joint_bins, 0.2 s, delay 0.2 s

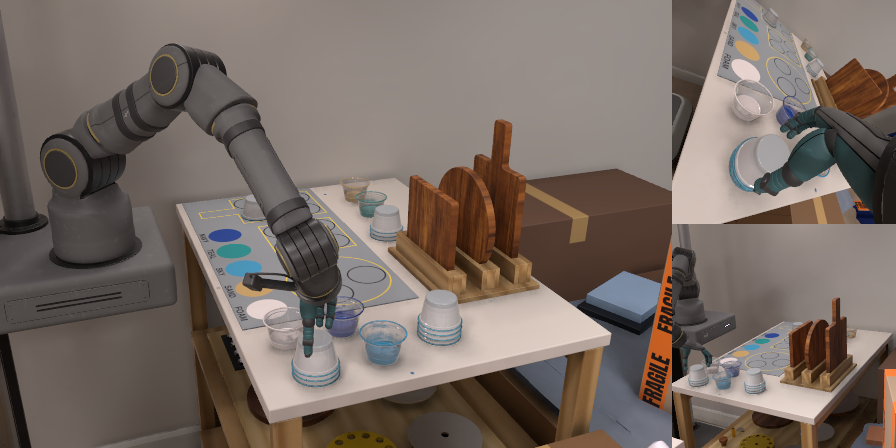R joints 43 49 -22 84 50 78 -138, 347 -305 68, -4 3 -100, 60 80 0, 68, tips 13 -1 105, 20 79 105, 5 80 105. Torso joints 538. Base. Camera 53 -1148 616, 33 86 -38, 93 -36 0

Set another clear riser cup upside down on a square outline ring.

128 128 128 128 128 128 128 214 128 128 128 128 128 128 128 128 128 128 128 128 128
